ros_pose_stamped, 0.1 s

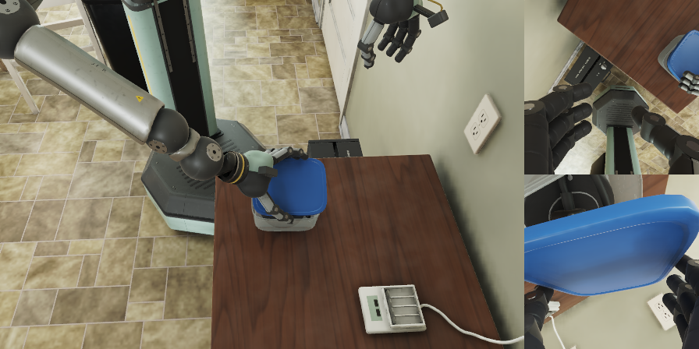R 655 -103 111, 24 71 -66, -65 62 43, 120, tips 0 -72 145, 23 70 146, 0 66 147, -23 63 147. L 626 128 325, 0 0 -100, 0 -100 0, 40, tips 0 30 145, 23 -28 147, 0 -28 147, -23 -28 147. Camera 1020 -442 813, -48 35 -80, 59 81 0
right_pose: {position: {x: 0.6554, y: -0.1029, z: 0.1107}, orientation: {x: -0.283, y: 0.867, z: 0.328, w: 0.246}}
right_gripper: {position: 0.1204}
right_thumb: {thumb_x: 0.0000, thumb_y: -0.0720, thumb_z: 0.1447}
right_index: {index_x: 0.0230, index_y: 0.0700, index_z: 0.1456}
right_middle: {middle_x: 0.0000, middle_y: 0.0661, middle_z: 0.1473}
right_ring: {ring_x: -0.0230, ring_y: 0.0634, ring_z: 0.1469}
left_pose: {position: {x: 0.6256, y: 0.1281, z: 0.3250}, orientation: {x: -1.000, y: 0.000, z: 0.001, w: 0.001}}
left_gripper: {position: 0.0405}
left_thumb: {thumb_x: 0.0000, thumb_y: 0.0299, thumb_z: 0.1451}
left_index: {index_x: 0.0230, index_y: -0.0282, index_z: 0.1466}
left_middle: {middle_x: 0.0000, middle_y: -0.0282, middle_z: 0.1466}
left_ring: {ring_x: -0.0230, ring_y: -0.0282, ring_z: 0.1466}

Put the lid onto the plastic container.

right_pose: {position: {x: 0.6423, y: -0.0968, z: 0.1067}, orientation: {x: -0.303, y: 0.863, z: 0.287, w: 0.286}}
right_gripper: {position: 0.1053}
right_thumb: {thumb_x: 0.0000, thumb_y: -0.0667, thumb_z: 0.1462}
right_index: {index_x: 0.0230, index_y: 0.0622, index_z: 0.1482}
right_middle: {middle_x: 0.0000, middle_y: 0.0660, middle_z: 0.1473}
right_ring: {ring_x: -0.0230, ring_y: 0.0631, ring_z: 0.1470}
left_pose: {position: {x: 0.6248, y: 0.1281, z: 0.3255}, orientation: {x: -1.000, y: 0.000, z: 0.000, w: 0.000}}
left_gripper: {position: 0.0413}
left_thumb: {thumb_x: 0.0000, thumb_y: 0.0307, thumb_z: 0.1450}
left_index: {index_x: 0.0230, index_y: -0.0286, index_z: 0.1467}
left_middle: {middle_x: 0.0000, middle_y: -0.0286, middle_z: 0.1467}
left_ring: {ring_x: -0.0230, ring_y: -0.0286, ring_z: 0.1467}
